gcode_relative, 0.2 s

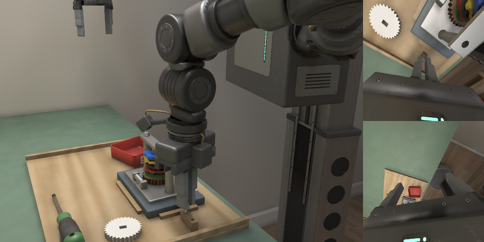R 530 -240 1168, 0 0 -100, -71 -70 0, 110. L 419 344 906, 0 0 -100, -84 -55 0, 10. Camera 589 906 1239, -26 -92 -30, -96 27 0

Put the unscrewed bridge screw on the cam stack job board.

T2 G91 G1 X0.0 Y0.3 Z-2.9 A0.0 B0.0 C0.0 S0.5
